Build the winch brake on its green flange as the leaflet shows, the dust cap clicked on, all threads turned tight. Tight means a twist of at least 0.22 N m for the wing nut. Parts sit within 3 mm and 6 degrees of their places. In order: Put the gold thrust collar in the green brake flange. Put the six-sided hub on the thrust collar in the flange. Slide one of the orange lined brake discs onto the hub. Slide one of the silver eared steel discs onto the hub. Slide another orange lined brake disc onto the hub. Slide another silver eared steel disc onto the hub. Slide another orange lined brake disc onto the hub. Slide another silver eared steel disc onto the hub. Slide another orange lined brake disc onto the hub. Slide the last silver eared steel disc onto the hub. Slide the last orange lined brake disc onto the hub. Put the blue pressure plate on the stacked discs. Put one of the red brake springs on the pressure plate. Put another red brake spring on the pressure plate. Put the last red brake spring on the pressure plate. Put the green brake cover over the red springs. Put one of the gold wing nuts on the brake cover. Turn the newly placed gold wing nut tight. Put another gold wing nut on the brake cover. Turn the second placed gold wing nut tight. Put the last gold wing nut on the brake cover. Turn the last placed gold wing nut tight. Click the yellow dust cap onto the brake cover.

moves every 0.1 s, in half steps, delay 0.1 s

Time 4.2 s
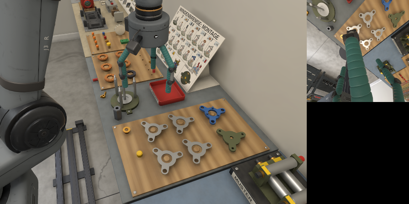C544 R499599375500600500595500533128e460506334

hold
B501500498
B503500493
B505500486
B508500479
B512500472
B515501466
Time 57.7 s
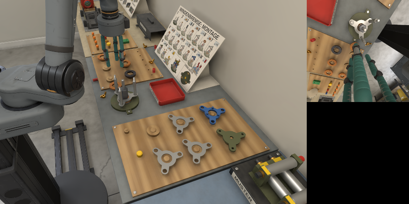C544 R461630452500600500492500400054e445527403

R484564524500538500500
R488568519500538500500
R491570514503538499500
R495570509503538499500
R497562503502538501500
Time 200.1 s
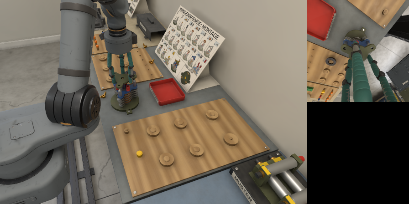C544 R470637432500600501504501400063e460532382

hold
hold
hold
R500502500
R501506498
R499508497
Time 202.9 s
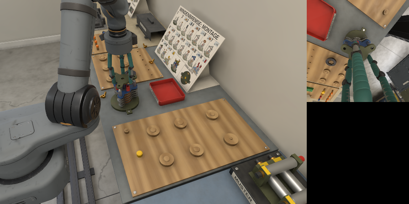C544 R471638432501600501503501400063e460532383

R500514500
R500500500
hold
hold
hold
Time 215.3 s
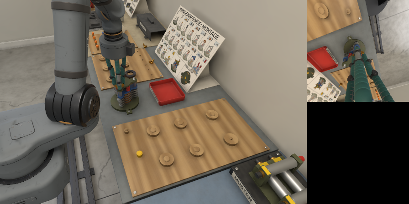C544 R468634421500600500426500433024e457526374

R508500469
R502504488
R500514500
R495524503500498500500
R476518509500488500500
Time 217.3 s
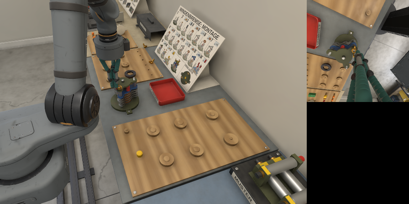C544 R464637423500600498493498400002e456528377

R557500486504470499500
R541502456502470501500
R506500445500472500500
R475502444496472499500
R451500476498470499500
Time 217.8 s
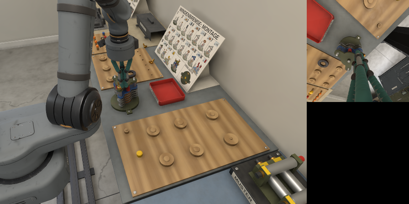C544 R473637419500600501521501402002e460528373

R445500510497470501500
R462500543499470502500
R491500558500470500500
R528502546500470500500
R553502531504470501500
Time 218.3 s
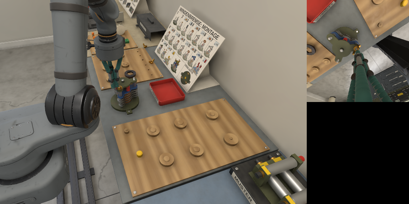C544 R463637422500600498546498411002e456528376

R555502490502470501500
R540500460503470499500
R508500442501470498500
R475500444498472499500
R453500477498472499500
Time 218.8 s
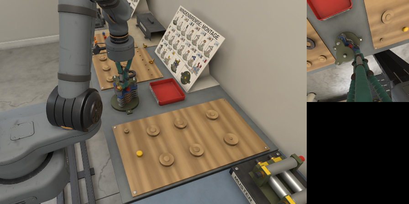C544 R472637419500600501570501428002e461528372

R441502509496470501500
R460500542497470501500
R493500556499470502500
R530500551502470501500
R555502525500470500500
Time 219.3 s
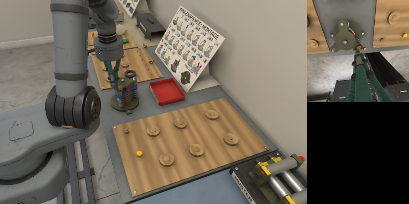C544 R463637422500600500587500450002e457528376

R554502489502470501500
R544498459503472499500
R524486461501484498500
R503474484500494500535
R477476501498500499500
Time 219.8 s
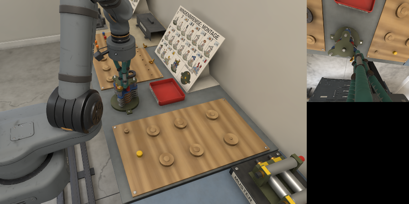C544 R474636420500600501596500472002e462529373

R458484506
R468494503
hold
hold
hold
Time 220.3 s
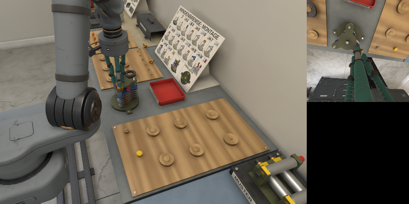C544 R468633421500600500596500472031e458527372

hold
hold
R500506500500498500500
R500516500500496500500
R500524500500492500500
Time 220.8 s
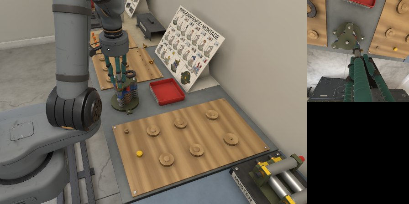C544 R468633421500600500596500473037e459527372

R499528502500492500500
R500524500500494500500
R500516500500496500500
hold
hold
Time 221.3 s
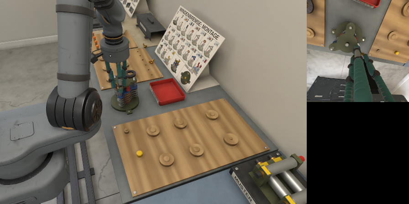C544 R468639421500600500598500478037e459529375

R500500500502500501463
hold
hold
hold
hold
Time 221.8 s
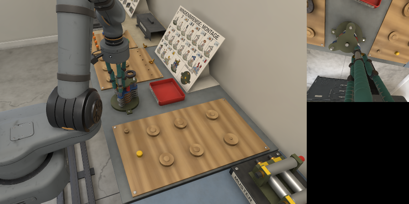C544 R468640421500600500598500479023e459529375

hold
hold
hold
hold
hold
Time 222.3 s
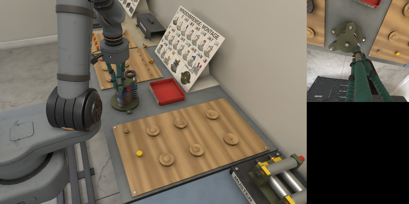C544 R468640421500600501598500479018e459529375

R500500500498534499500
R500500500498568499500
R500500500500582500500
R500500500499584502500
R502500501499584502500e504502499
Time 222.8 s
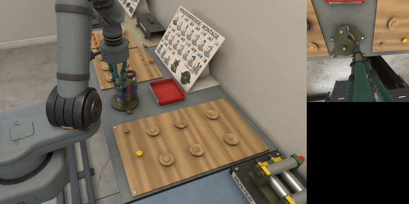C544 R468640421500600501582500442018e459529375

R502500501499580502500
R502498501499566502500
R500498500499552502500
R500498500499544502500
R500498500499542502500
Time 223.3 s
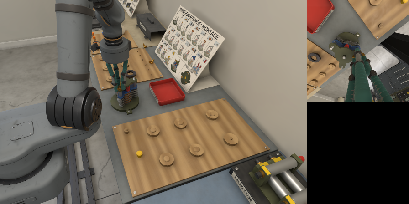C544 R468640421500600500529500404018e459529375

R500498500500542500500
R501498498500542500500
R501498498499542502500
R501498498499542502500
R501498498499544502500
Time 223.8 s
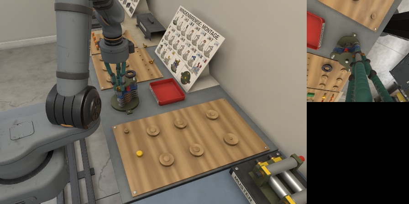C544 R468640421501600500491500400018e458528376

R500500500500496500500
R500500500500478500500
hold
hold
hold
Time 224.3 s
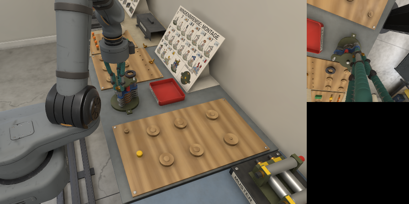C544 R468640421501600500484500401018e458528376

R500500500502502501500
R500500500502508501512
hold
hold
hold
R500496500
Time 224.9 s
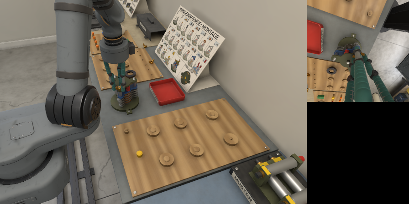C544 R468640421501600500481500402030e458528376

R500482500
R500466500
R500452500
R500444500
R498450499
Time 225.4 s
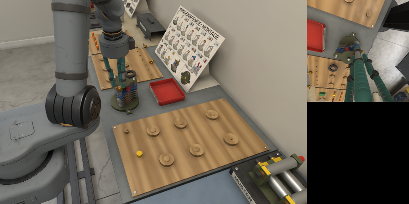C544 R468633421500600501481501402030e458526372

R500462500
R500480500
hold
R500500500
hold
hold
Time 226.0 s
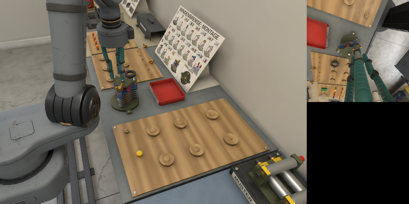C544 R468624421500600500481501402030e456524369

B500504500
B500512500
B501521500
B501529500
B500537500
B500545500
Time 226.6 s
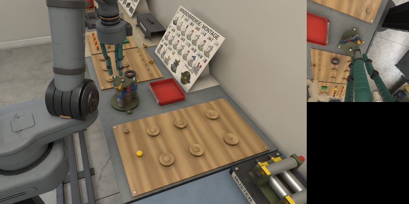C544 R466624428500600501481501402030e454524376

B501551500
B501556500
B501561500
B501565500
B501568500
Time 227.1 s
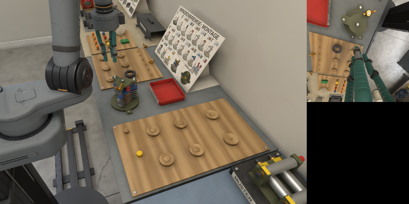C544 R456624455500600501481501402030e445524403

B501570499
B501570499
B501570500
B501569500
B501566500
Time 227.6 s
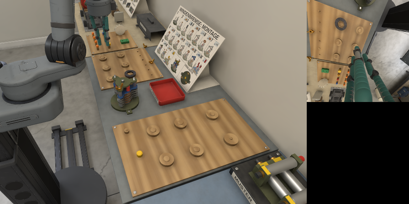C544 R444624491500600500481501402030e432524439

B501564500
B501560500
B501554500
B501548500
B500541500
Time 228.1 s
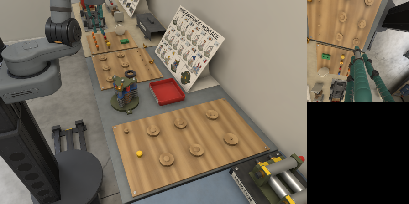C544 R433625523501600500481500402030e421524470

B500533500
B501525500
B500517500
B500509500
hold
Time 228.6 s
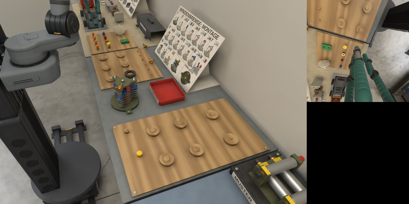C544 R427625539501600500481500402030e416524486

hold
hold
hold
hold
hold
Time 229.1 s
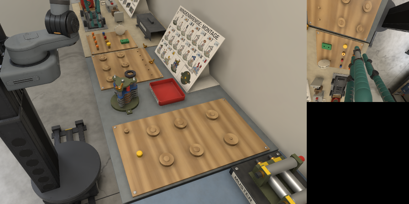C544 R427624539500600500481501402030e416524487

hold
R531512489500490500507
R561526477500478500500
R582534471500472500500
R587536468500470500500
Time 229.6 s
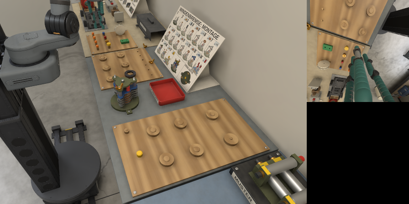C544 R433627537501600500489500401035e419525486

R587536468500470500500
R587536468500470500500
R589534469500470500500
R587534468501470498500
R587534470503470499500
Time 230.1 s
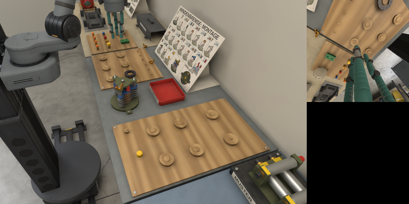C544 R457637528500600500517500401037e433530486

R587534470501470498500
R587534468500470500500
R587534468500468500500
R589532469501468498500
R589530469501470498500
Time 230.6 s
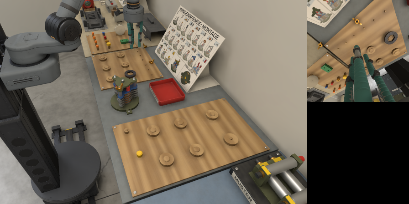C544 R481646519499600500544500410037e448538485

R578526472501474498500
R566522476501478498500
R546514485501484498500
R533508489501488498500
R516504495
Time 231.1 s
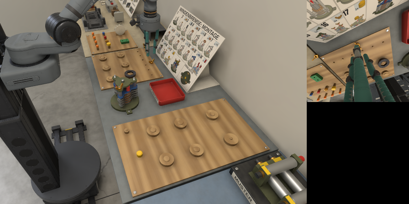C544 R500653512499600500563500422037e461548483

hold
hold
hold
hold
R500522500
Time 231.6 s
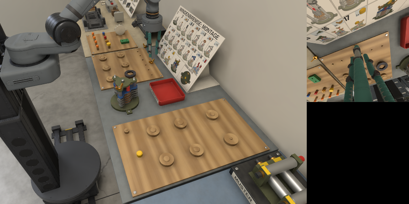C544 R502654512500600500565500424037e462549482

R500544500500498500500
R500556500
R500554500
R498538499
R498522499500498500500
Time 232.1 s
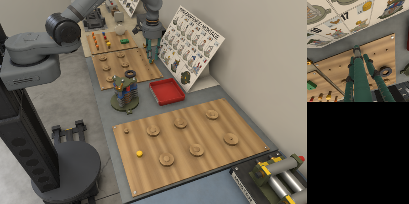C544 R502664512500600500566500425037e465554484

R500510500
hold
hold
R500500500501500498463
hold
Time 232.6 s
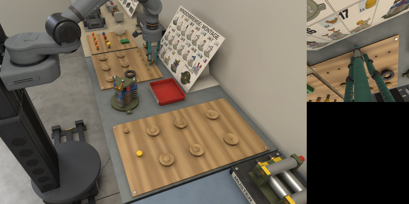C544 R502667512500600500566500425037e465556485

hold
hold
hold
hold
hold
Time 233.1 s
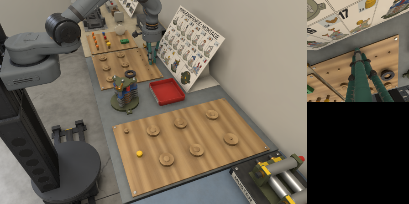C544 R502667512500600500566500425019e465556485

hold
hold
hold
R500482500
R499464496
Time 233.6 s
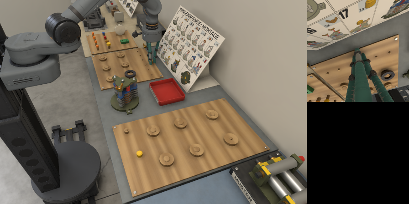C544 R502667512500600500566500425018e465556485

R494452479
R489448461
R483446438
R478448422
R476452415
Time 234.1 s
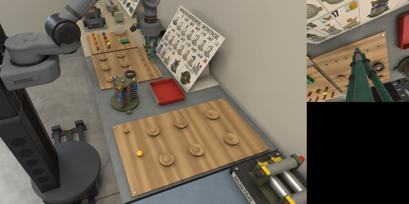C544 R500655504501600500566499425018e461545477

R477456413499498504500
R475460411
R476462409
R474464408
R474466408
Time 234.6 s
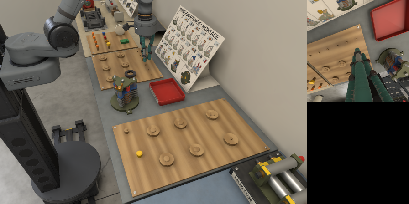C544 R494643480501600500567500426018e452533458

R476468409
R476470409
R474474408
R474476406
R477482413499498502500
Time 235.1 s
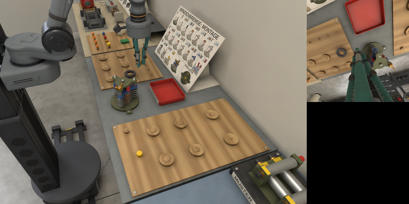C544 R487635456500600500567500426018e441525441

R481492425
R485506445
R492514466
R496516484
R499514496
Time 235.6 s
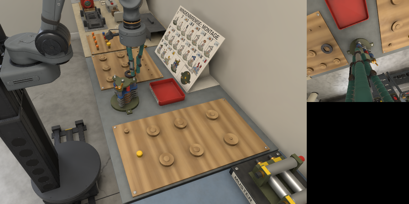C544 R482634438500600500568501427018e436524431

hold
hold
hold
R501500498
R501502496
R499504496
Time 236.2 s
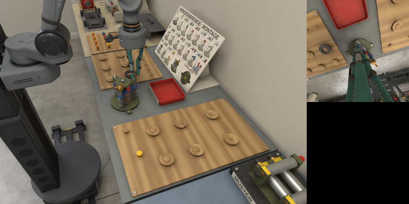C544 R482635437499600500568500427018e437524430

R499504496
R501506496501500498500
R501508498
R500508500
R500508500
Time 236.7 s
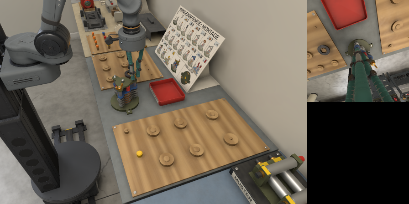C544 R482637436500600500568500426018e438524430

R500508500
R500508500
hold
hold
R500502500498546499500
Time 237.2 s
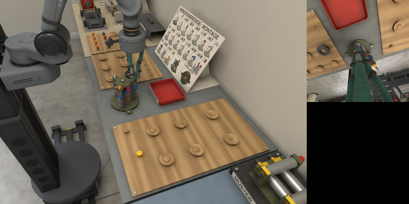C544 R482639436500600501568501427018e439525430

R500502500498594499500e501500503
R500502500498612499500
R500502500498604499510
R500502500500566500509
R500502500500524500500
